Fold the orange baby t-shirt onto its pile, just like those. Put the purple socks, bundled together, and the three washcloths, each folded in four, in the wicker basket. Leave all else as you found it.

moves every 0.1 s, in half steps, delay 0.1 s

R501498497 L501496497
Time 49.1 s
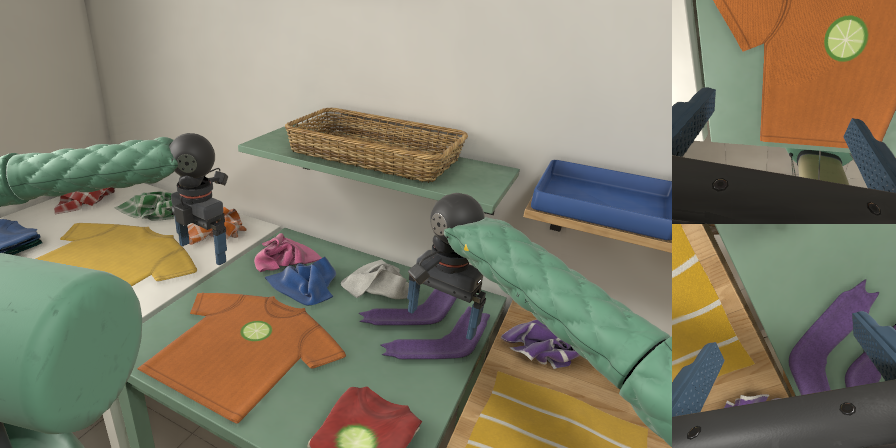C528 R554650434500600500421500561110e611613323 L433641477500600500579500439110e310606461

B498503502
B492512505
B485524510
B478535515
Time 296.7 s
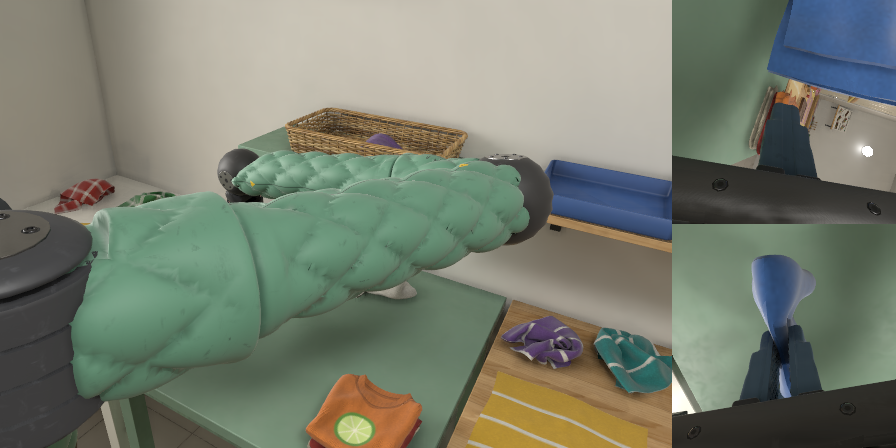C528 R461644472505600508586500449010e555565390 L443662452593536500536407496000e268618462

L450498525508504520500e485406546
L452498525509504522510e491406545
L457496526509506522507
L456494529509506522509
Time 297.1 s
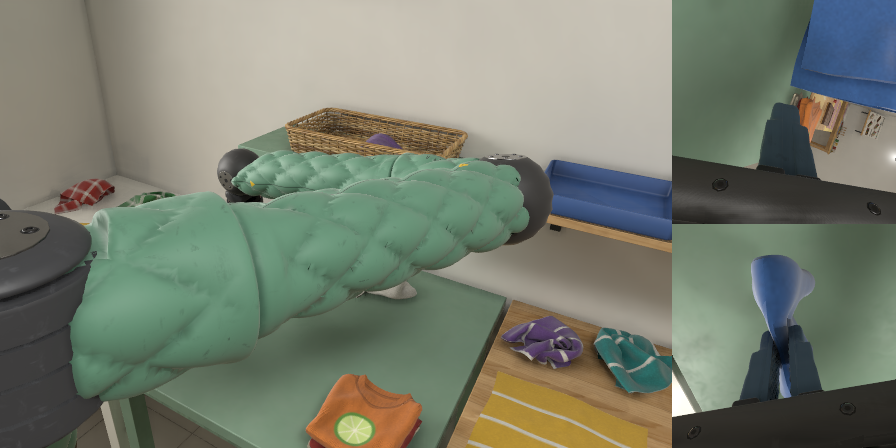C528 R461644472505600508586500449010e555565390 L434662458588547500547412490000e264604467

L458492533510506524500
L460490532509508527509
L463488533509510527500
L465488536510510529505
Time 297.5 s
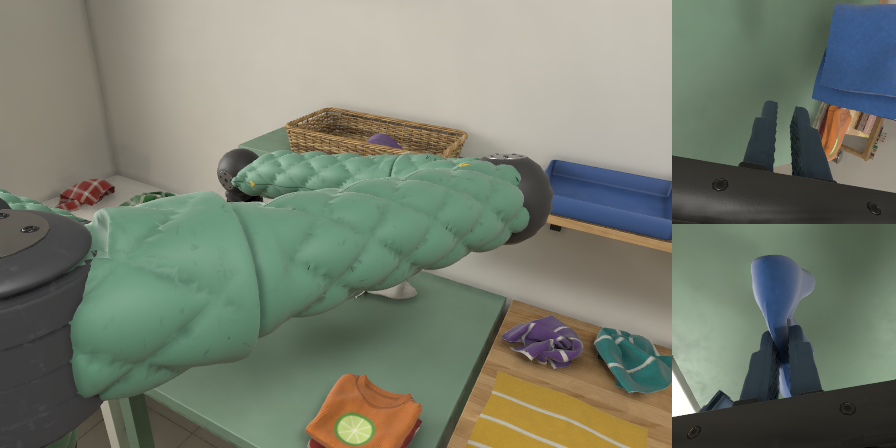C528 R461644472505600508586500449010e555565390 L424661466577564500562424480013e262583474

L468488534509510527500e511448521
L474488529507508523500e514458520
L480490522507506519500
L485492514506506515500
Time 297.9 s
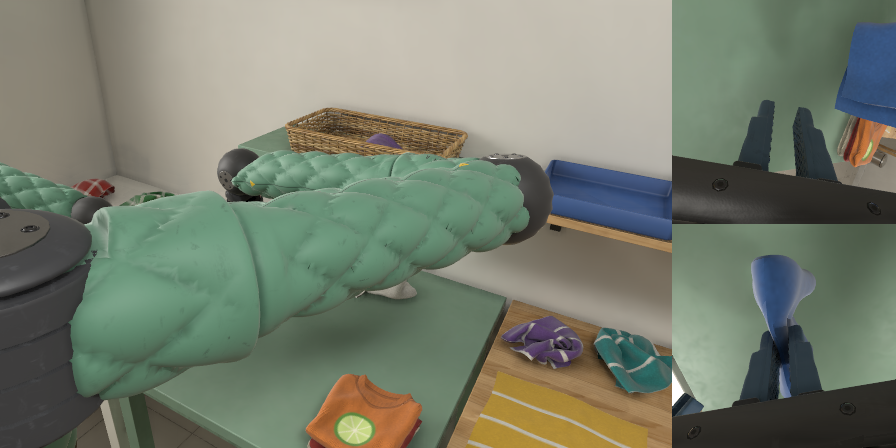C528 R461644472505600508586500449010e555565390 L417659474565576500573438471018e263574476

L492496506
L500496500501500502503
L503498496500500500500
hold
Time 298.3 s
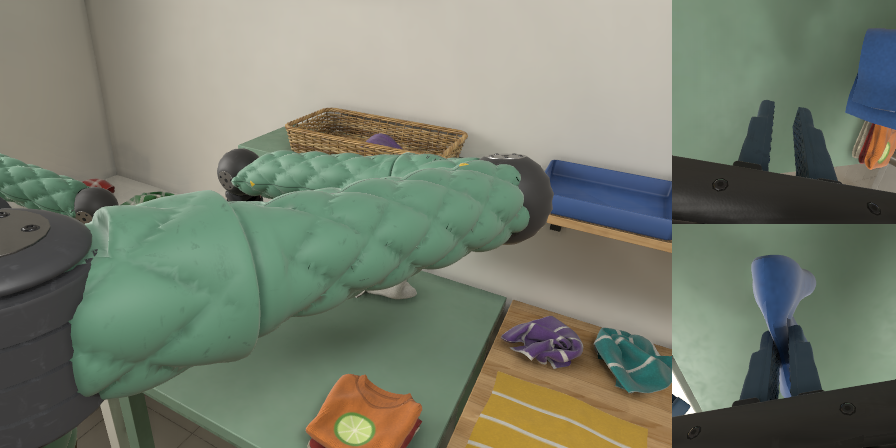C528 R461644472505600508586500449010e555565390 L416658475561579500575442469018e263573477

hold
hold
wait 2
R501486497503500501500
R501472497
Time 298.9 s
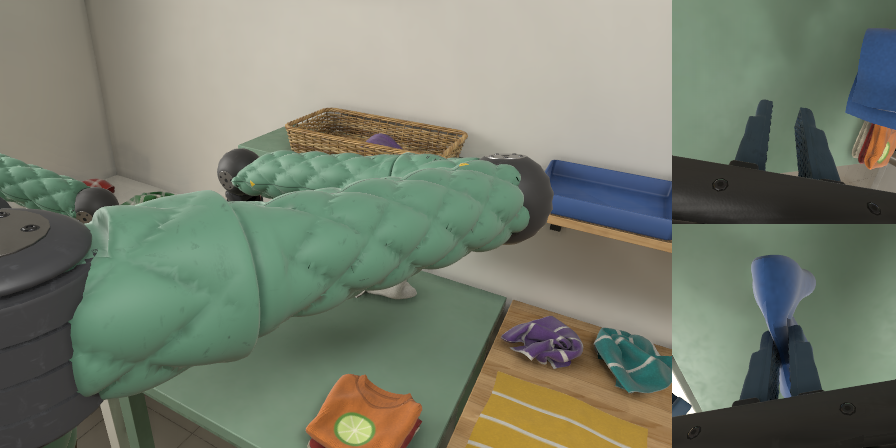C528 R461643472505600509586500449010e556565390 L416658475561579499575442469021e263573477

R502456499501500502500
R500446500502498504500e504476498
R504436503503498505500e502468499
R505428504503500505500e506468495
